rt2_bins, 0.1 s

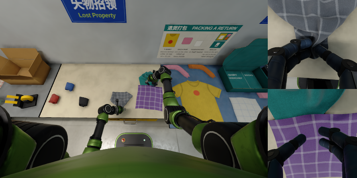R 606 -162 882, 7 -1 -100, -10 -100 0, 22, tips 0 -20 145, 12 19 147, -12 19 146. L 382 126 831, 33 0 -94, -1 -100 0, 4, tips 0 12 144, 12 -10 146, -12 -10 146. Base. Head 0 62. Camera 97 0 1754, 47 0 -88, 0 -100 0

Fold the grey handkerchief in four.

0 128 128 128 128 128 128 211 128 128 128 128 128 128 128 128 128 128 128 129 128 128 128 208 128 128 128 128 128 128 128 128 128 128 128 128 128 128
